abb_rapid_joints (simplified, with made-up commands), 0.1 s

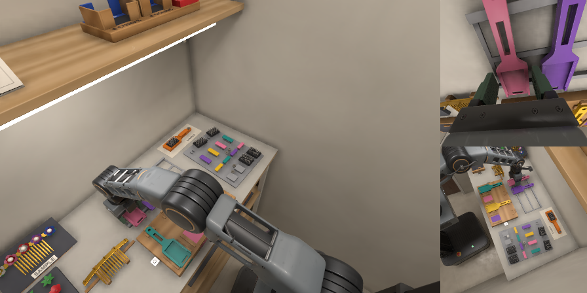R joints 2 62 60 0 57 6, 659 -18 33, 1 0 -100, -14 -99 0, 63. Torso joints 493. Base. Camera 210 162 759, 30 -61 -73, -89 -45 1
MoveAbsJ [1.6,62.5,59.8,-0.2,57.2,6.4], v10, fine, tool0;
g_MoveTo 63.2;
Set_torso [492.8];
Set_base [0.0,0.0,0.0];

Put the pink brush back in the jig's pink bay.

MoveAbsJ [1.6,62.8,59.6,-0.2,57.1,6.4], v20, fine, tool0;
